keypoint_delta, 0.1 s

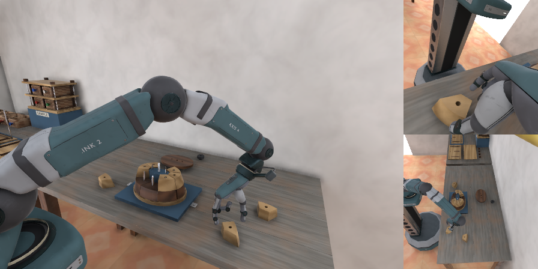R 100 455 514, 8 96 -27, -99 5 -13, 44, tips 15 6 125, 15 87 125, 6 43 74. Base. Camera 514, 1 34 94, 100 -3 0

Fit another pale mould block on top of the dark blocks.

R500501501496500498505500500t500502500i500498500m500500500 B500500500
